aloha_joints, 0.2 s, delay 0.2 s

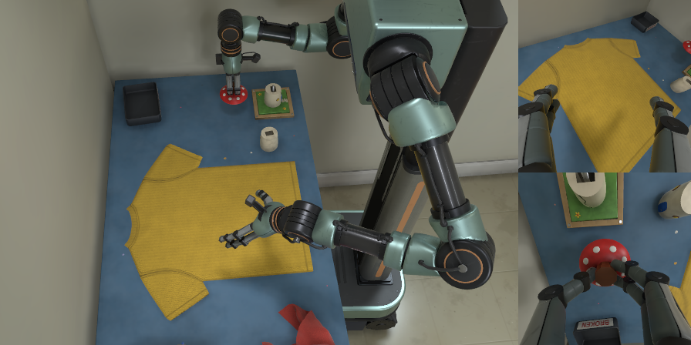R joints -3 6 106 7 -103 -93, 397 -267 113, -1 0 -100, -8 100 0, 16, tips 0 -17 145, 12 17 146, -12 15 145. L joints -39 46 127 51 -37 77, 360 242 187, 54 -45 -71, -54 -83 12, 126, tips 0 75 145, 12 -74 147, -12 -74 147. Torso joints 857. Base. Camera 348 899 1321, -2 -57 -82, -100 1 1
[-0.688, 0.798, 2.222, 0.884, -0.644, 1.340, 1.00, 0.000, 0.075, 0.145, 0.012, -0.074, 0.147, -0.012, -0.074, 0.147, -0.053, 0.113, 1.849, 0.114, -1.802, -1.617, 0.13, 0.000, -0.017, 0.145, 0.012, 0.017, 0.146, -0.012, 0.015, 0.145, 0.857, 0.000, 0.000, 0.000]

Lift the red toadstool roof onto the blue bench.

[-0.689, 0.799, 2.221, 0.885, -0.643, 1.340, 1.00, 0.000, 0.075, 0.145, 0.012, -0.074, 0.147, -0.012, -0.074, 0.147, -0.031, 0.083, 1.638, 0.084, -1.606, -0.983, 0.01, 0.000, -0.006, 0.141, 0.012, 0.007, 0.142, -0.012, 0.007, 0.142, 0.857, 0.000, 0.000, 0.000]
